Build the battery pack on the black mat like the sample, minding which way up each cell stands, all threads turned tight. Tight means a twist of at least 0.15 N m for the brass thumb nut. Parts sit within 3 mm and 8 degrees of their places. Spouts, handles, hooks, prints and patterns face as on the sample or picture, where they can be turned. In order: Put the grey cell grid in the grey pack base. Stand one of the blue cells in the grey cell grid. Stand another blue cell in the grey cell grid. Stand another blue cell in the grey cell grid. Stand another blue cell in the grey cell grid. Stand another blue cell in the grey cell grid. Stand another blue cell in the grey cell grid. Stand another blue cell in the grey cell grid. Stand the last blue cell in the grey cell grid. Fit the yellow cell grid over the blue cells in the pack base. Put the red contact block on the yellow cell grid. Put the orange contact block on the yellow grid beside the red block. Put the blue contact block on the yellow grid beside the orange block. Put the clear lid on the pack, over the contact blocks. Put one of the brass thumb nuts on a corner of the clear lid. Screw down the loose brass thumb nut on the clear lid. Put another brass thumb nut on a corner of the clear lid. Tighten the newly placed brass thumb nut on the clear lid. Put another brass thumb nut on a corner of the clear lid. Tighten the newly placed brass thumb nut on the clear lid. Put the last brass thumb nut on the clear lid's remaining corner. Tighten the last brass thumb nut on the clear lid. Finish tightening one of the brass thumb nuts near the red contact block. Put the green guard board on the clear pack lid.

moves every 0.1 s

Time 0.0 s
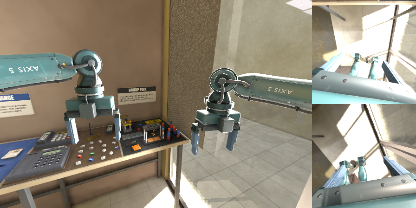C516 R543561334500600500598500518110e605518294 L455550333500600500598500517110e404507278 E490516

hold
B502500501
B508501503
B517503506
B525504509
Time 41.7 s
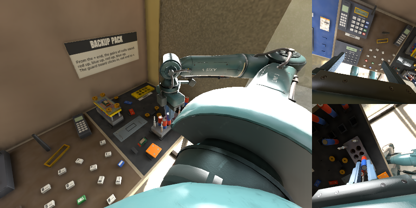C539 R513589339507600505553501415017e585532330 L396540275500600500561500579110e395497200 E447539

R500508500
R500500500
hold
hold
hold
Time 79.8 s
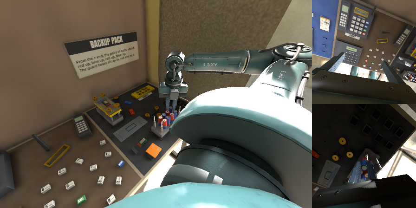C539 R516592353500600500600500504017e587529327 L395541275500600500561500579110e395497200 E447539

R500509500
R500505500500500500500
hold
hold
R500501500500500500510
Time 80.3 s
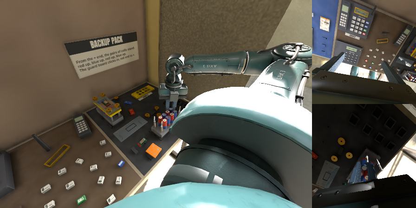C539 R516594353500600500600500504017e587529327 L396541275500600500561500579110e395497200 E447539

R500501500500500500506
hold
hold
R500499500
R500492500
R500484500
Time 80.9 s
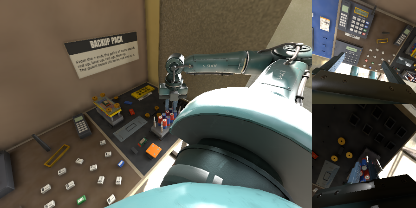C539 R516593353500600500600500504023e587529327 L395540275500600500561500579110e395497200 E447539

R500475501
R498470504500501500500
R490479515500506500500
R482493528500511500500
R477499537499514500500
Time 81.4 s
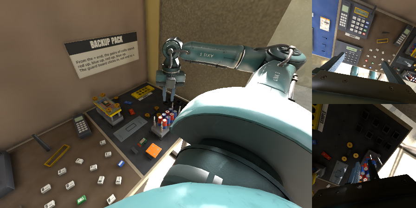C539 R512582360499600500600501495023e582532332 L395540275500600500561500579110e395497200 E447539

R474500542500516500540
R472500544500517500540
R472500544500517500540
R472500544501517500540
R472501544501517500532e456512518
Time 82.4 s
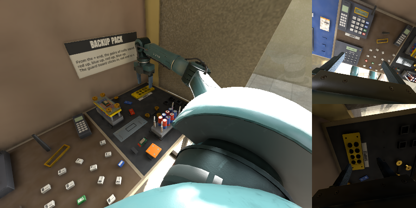C539 R482593406499600498577500437074e533549353 L396541275500600500561500579110e395497200 E447539

R488523522502508500500
R494511512502504500500
R498504505501501500500
hold
hold
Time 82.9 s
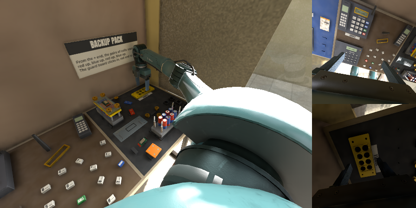C539 R479600412500600499572500431074e524550353 L396541275500600500561500579110e395497200 E447539

hold
R501505500
R501511501501501499500
R501515501
R501516500
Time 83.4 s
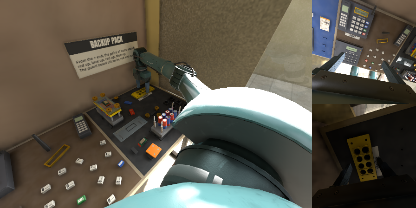C539 R479605413500600501572500430074e525551353 L395541275500600500561500579110e395497200 E447539

R501513500
R500509500
R500504500
R500501500500500500475
hold
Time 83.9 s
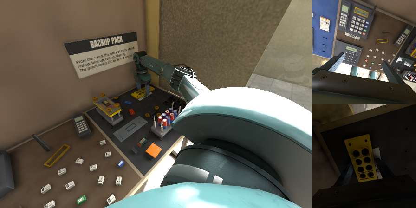C539 R480608413500600500572500430064e525553352 L396541275500600500561500579110e395497200 E447539

hold
hold
R500498500
R500491500
R501481499
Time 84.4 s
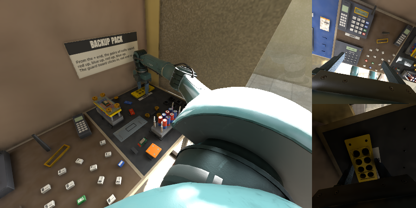C539 R480605413500600501572500430059e525552352 L395541275500600500561500579110e395497200 E447539

R505464491
R509452480
R516452467
R521461456
R524477451
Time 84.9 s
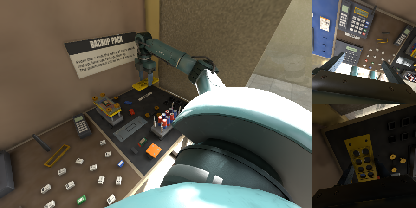C539 R487583396500600502572501430059e542547352 L396541275500600500561500579110e395497200 E447539

R525492449
R525500448499499500500
R524501448
R524501449
R523501450498500499500
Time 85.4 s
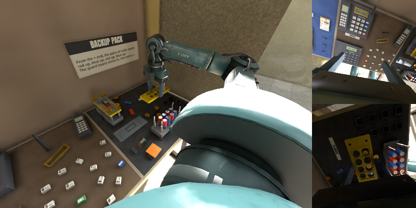C539 R500582368500600502573501431059e568541343 L396541275500600500561500579110e395497200 E447539

R518504461
R512506475
R506505487
hold
hold
R500500500
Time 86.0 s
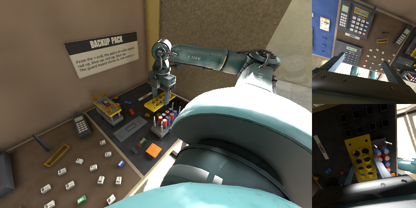C539 R505583359501600500573500431059e576535338 L396541275500600500561500579110e395497200 E447539

hold
hold
R504500492
R509500482
R514499470500500501500
R517499465
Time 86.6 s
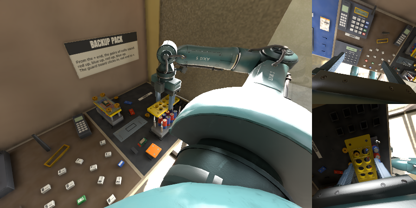C539 R509583349500600501573501431059e581532333 L396541275500600500561500579110e395497200 E447539

R513501473
R507503485
R502503494
hold
R500500500
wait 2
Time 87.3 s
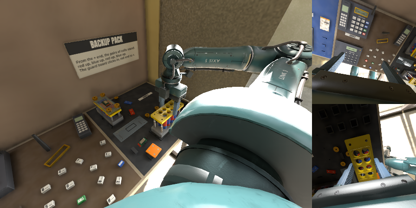C539 R512584343500600500573500431059e586528328 L396541275500600500561500579110e395497200 E447539

R500503500
R500505500
R500505500
R500505500
R500506500
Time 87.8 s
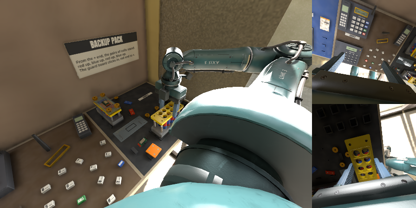C539 R512586343500600500573500431059e586528328 L396541275500600500561500579110e395497200 E447539

R500506500
R500505500
R500505500
R500505500
R500506500
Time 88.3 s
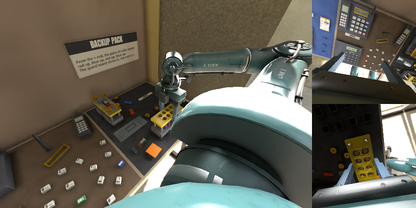C539 R512590343500600500573500431059e586527328 L396541275500600500561500579110e395497200 E447539

R500506500
R500505500
R500504500
hold
hold
R500500500
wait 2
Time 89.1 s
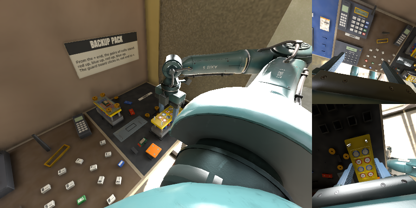C539 R512592343500600500573500431059e586527328 L396541275500600500561500579110e395497200 E447539

hold
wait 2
R500500501500500500510
R500500501500500500506
hold
hold
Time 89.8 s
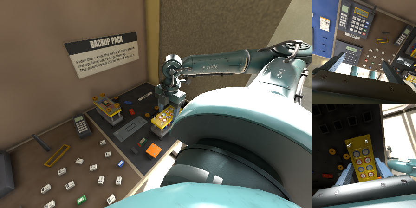C539 R512592343500600500573500431065e585527328 L395541275500600500561500579110e395497200 E447539

R500496500
R500487500
R493484503500501500500
R481489509500504500500
R468495517500507500500
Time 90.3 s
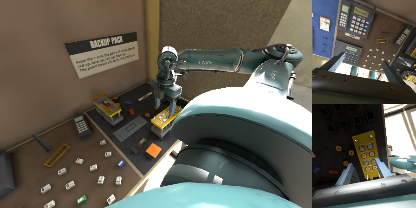C539 R506586346500600500570500428065e582530332 L395540275500600500561500579110e395497200 E447539

R458498523500509500500
R452500525500511500493
R450502525500511500500
R450512526500511500500
R451528526501511501500e450523514
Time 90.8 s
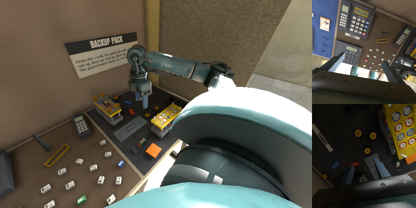C539 R480590360500600499554499416058e555549349 L396540275500600500561500579110e395497200 E447539

R458534522501510501500
R471528516501507500500
R484519509501503500500
R494508504
hold
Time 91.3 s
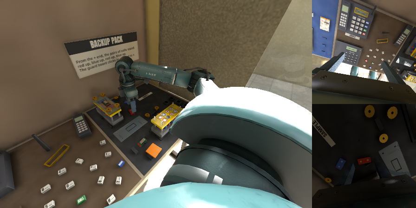C539 R469600366500600500546500411058e542556351 L396540275500600500561500579110e395497200 E447539

hold
hold
hold
R501509500500501500500
R501518500
R501518501
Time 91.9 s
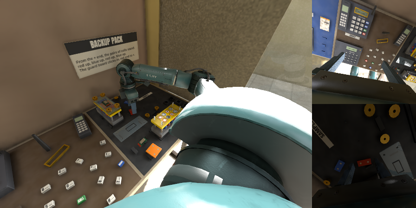C539 R469604366500600500545500411058e542556351 L396540275500600500561500579110e395497200 E447539

R500513500
R499506500
R500502500500500500475
hold
hold
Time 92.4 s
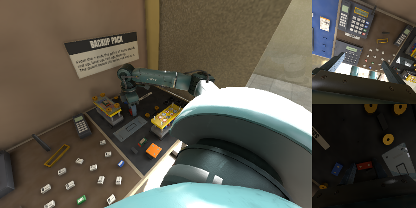C539 R469608366500600500545500411044e542557350 L396540275500600500561500579110e395497200 E447539

hold
R500499500
R500493500
R501483499
R506468496500499500500
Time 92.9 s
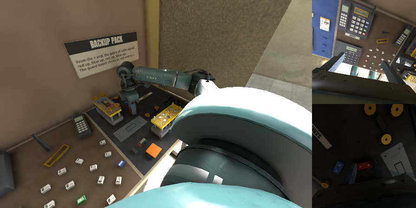C539 R469606366500600500545500411043e543556350 L396540275500600500561500579110e395497200 E447539

R513456490500497500500
R525453481500494500500
R536458473499491500500
R541474470499489500500
R542489469499489499500
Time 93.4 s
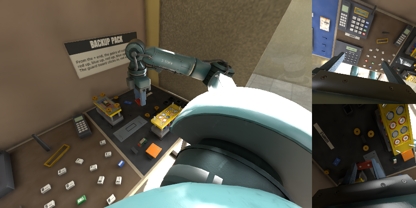C539 R484583355499600501557501418043e557546348 L396540275500600500561500579110e395497200 E447539

R541498468499489499500
R541501468500489500500
R538504471499490500500
R532507475499492499500
R519512485499495500500
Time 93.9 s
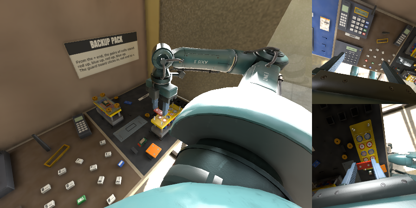C539 R505583339500600500571501430043e580532334 L395540275500600500561500579110e395497200 E447539

R508515494
R502510499500499500500
hold
hold
hold
hold
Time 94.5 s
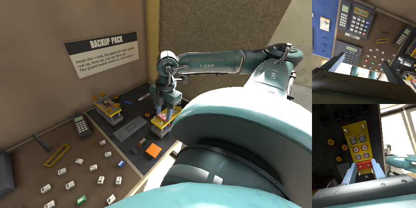C539 R507587337499600500573501432043e582530332 L396540275500600500561500579110e395497200 E447539

R500505501
R499508501499501499500
R499506500
R500502500500500500500
R500502500
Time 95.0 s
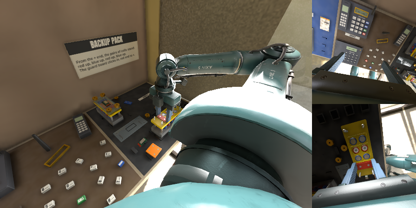C539 R507589337500600500572500431043e582530333 L396541275500600500561500579110e395497200 E447539

hold
R500500500
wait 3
R500500500500500500510
R500500500500500500506
hold
hold
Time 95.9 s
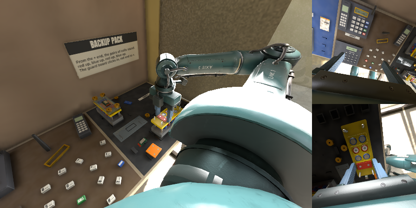C539 R507589337500600499573500431049e582530332 L395540275500600500561500579110e395497200 E447539

hold
R500498500
R500495500
R500492500
R500491500
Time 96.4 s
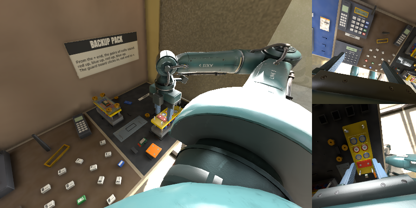C539 R507587337500600500573500431049e582530332 L396540275500600500561500579110e395497200 E447539

R500494500
hold
hold
hold
B493501500
B479502500
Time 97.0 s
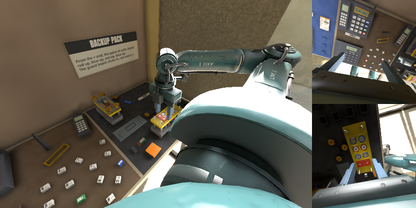C538 R504587339500600499573499432049e579532335 L394542275500600500560500580110e394498200 E447539

B466503500
B463503500
B472503500
hold
hold
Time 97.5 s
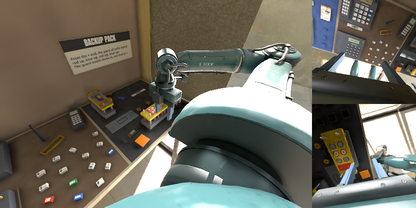C540 R508590338500600500573500432049e583534334 L398545274500600500560500580110e398501199 E447539

hold
hold
hold
hold
R499499499500500500509
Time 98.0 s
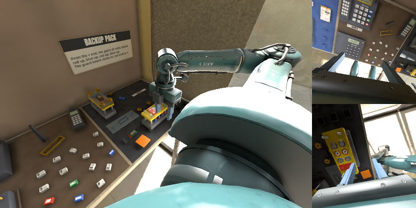C539 R507587336500600499573500432049e582532332 L396542273500600500561500579110e396499199 E447539

R495493496500499500500
R489488491500498500500
R477489482500496500500
R467495474500494500500
R464506471500494500500
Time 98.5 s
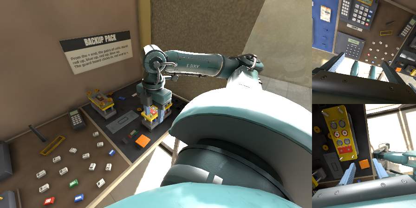C540 R497586328500600499578500438056e572544343 L398545273500600500560500580110e399501199 E447539

R466517472500494500500
R476530481500496500500
R487539490500498500500
R495533496
R499520499
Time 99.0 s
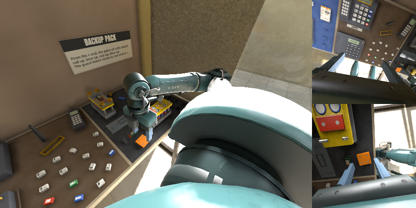C540 R488602320500600499581499442058e556558349 L398545273500600500560500580110e399501199 E447539

R500509500
hold
hold
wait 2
R500508499500499500500
R500516499
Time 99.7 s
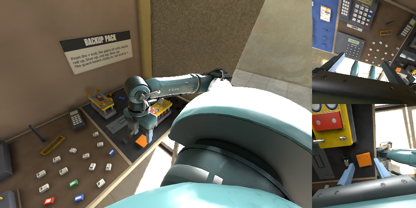C540 R488605320500600500582500442058e557559348 L398545273500600500560500580110e399501199 E447539

R500516499500499501500
R500512500
hold
R501502500500500500475
hold
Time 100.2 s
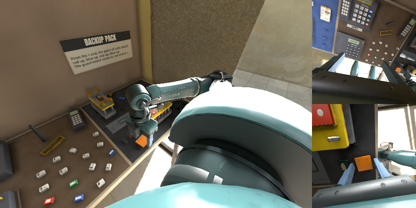C539 R486607319499600500582500442053e557557346 L396542273500600500561500579110e396499199 E447539

R500500500
hold
R500498500
R500491500
R500482500
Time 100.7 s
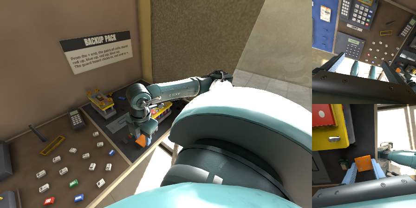C540 R488608320499600499582500443043e558559348 L398545273500600500560500580110e399501199 E447539

R502466503
R505453509500501500500
R511453524500503499500
R517461539500505499500
R521476547500505500500
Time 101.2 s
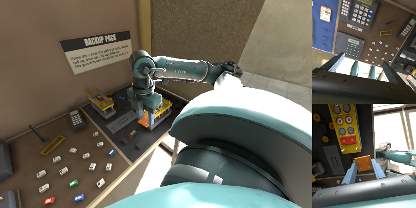C539 R491584330500600500579500439043e562547346 L396542273500600500561500579110e396499199 E447539

R522492549500505500500
R521503546500506500500
R518509540500505500500
R511514525
R504517510501501500500
